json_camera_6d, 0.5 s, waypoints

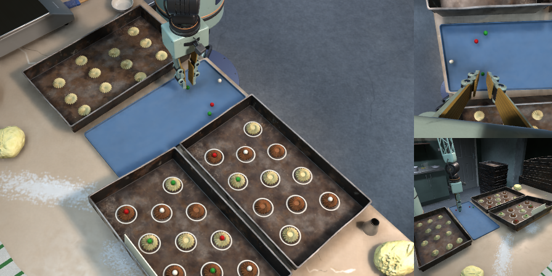R -66 -195 1539, -1 54 84, -87 42 -28, 23. Base. Camera 2111, 1 -54 -84
{"arm": {"position": [-0.066, -0.195, 1.539], "rotation": [0.501, 0.730, -0.465, -0.865, 0.418, -0.277], "gripper": 0.023}, "base": [0.000, 0.000, 0.000]}

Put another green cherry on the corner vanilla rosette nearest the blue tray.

{"arm": {"position": [-0.067, -0.183, 1.557], "rotation": [0.500, 0.730, -0.466, -0.866, 0.417, -0.277], "gripper": 0.023}, "base": [0.000, 0.000, 0.000]}
